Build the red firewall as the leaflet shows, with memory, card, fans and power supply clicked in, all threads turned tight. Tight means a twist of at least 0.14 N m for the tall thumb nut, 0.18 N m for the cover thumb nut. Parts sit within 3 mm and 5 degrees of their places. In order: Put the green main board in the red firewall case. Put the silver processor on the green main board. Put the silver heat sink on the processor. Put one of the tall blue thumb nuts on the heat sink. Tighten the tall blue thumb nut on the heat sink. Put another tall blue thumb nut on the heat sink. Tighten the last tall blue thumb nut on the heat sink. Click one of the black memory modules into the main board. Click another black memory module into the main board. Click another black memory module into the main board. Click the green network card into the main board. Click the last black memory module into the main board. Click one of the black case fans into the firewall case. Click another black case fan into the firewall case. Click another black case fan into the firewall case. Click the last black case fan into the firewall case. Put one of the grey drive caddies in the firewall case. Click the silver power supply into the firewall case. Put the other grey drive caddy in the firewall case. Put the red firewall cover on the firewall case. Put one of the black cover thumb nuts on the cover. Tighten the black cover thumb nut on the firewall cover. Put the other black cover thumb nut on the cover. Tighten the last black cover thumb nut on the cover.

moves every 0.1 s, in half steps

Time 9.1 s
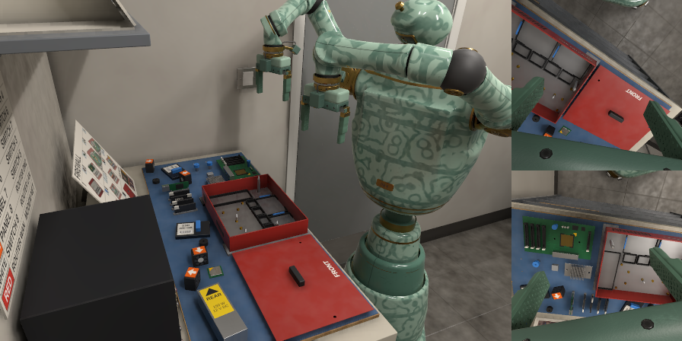C527 R513591557501600500569499427110e549522619 L544595487500600501568501427110e605544449

hold
B501501497
B504503488
B507505476
R500500498 L500500498 B511508464
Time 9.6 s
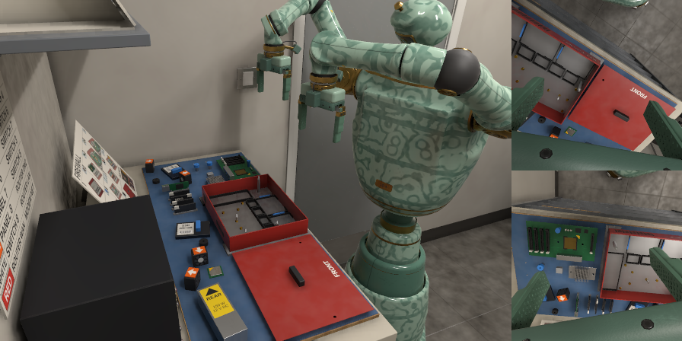C527 R514591561501600499565499424110e551522620 L541595489500600501565501424110e601544448

R500500500 L500500500 B514511453
B517513444
B520514436
B522515430
B523516425
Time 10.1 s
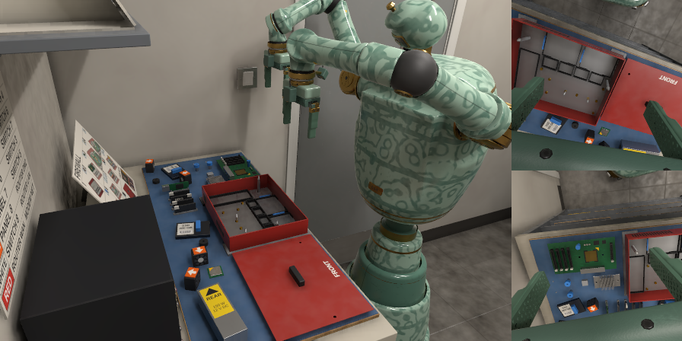C527 R518591575501600499546499411110e567522624 L527595499500600501545501411110e579544445

B524516423
B524516423
B524516424
B523516428
B521515433
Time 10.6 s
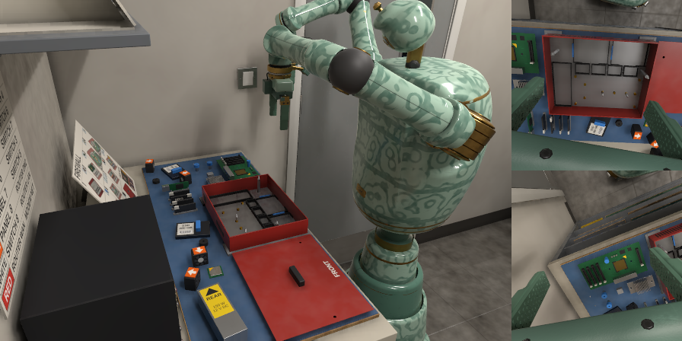C527 R527591590500600499519499402110e588522624 L515595514501600501519501402110e549544448

B518513440
B515511449
B512509459
B509506471
B506504483
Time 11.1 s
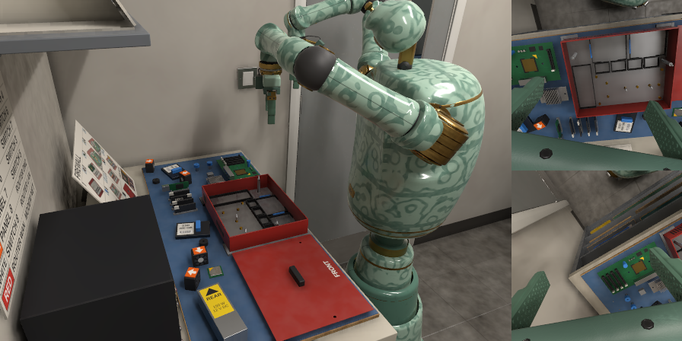C527 R534591597500600499503499400110e601522621 L510595525501600501503501400110e531544455

hold
hold
hold
hold
hold
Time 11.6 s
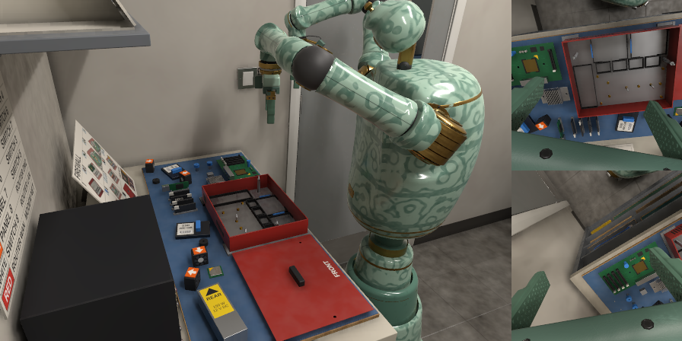C527 R534591598500600499503499400110e602522620 L510595525501600501503501400110e530544455

hold
hold
R502500506498500502500
R500502514494500504500
R499504522490498506500
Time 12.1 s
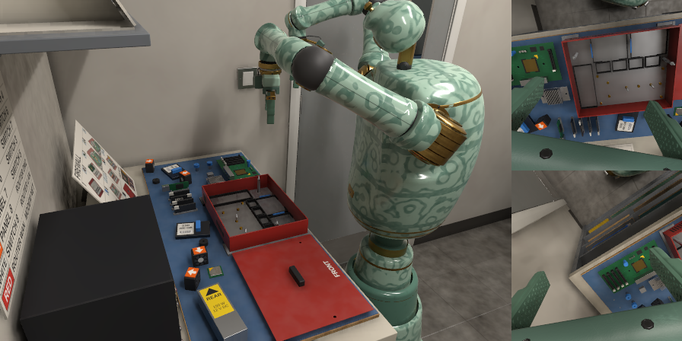C527 R534591599498600496503496400110e603524622 L510595525501600501503501400110e530544455

R499508530488496508500e523534529
R499514536486494510500e527542535
R499522538482492512500e529556543
R495530536480490513500
R491542532478486513500
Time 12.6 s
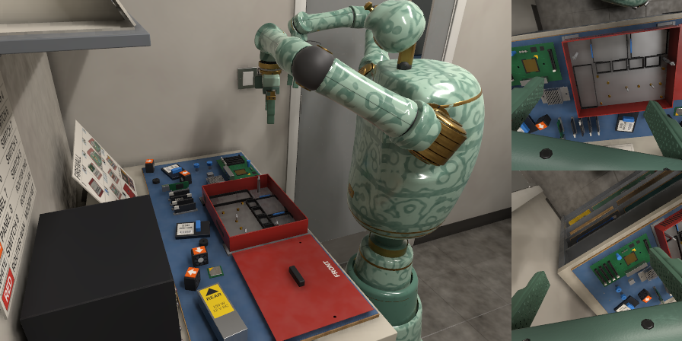C527 R533597609489597478512480403110e610537632 L510595525501600501503501400110e530544455

R487552524478480513500e509590548
R482562510478474515500e497600548
R474568495478470515500e483604544
R467574479480464515500e465600535
R457576463484456516500e447598529
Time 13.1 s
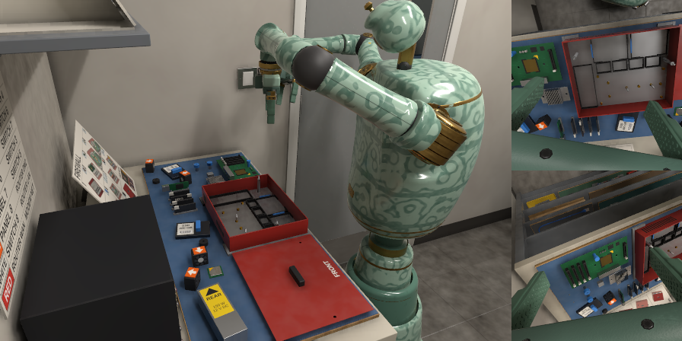C527 R526615609485588454542464417110e607564644 L510595525501600501503501400110e530544455

R451574445490450518500e429590520
R450568433494446518500e418570510
R450560425500442518500
R452552421504440518500e400544491
R454544425509438520500e400526483
